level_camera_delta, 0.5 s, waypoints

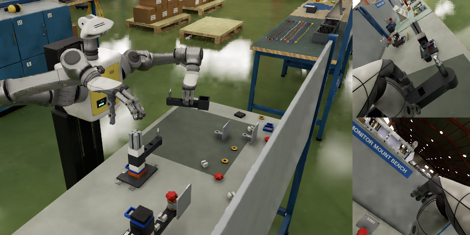R -146 504 883, 35 89 -28, 77 -45 -45, 104, tips 9 -10 133, 25 112 135, 6 113 135, -11 113 131. L 60 744 1468, -1 100 1, 19 -1 98, 23, tips 15 -29 133, 21 -69 135, 7 -69 135, -11 -69 132. Base. Camera 940, 1 50 87, 100 -1 0

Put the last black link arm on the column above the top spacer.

R499500499500500500500t500500500i500500500m500500500r500500500 L446458325499457500485t499451474i500527488m498515494r501509497 B500500500
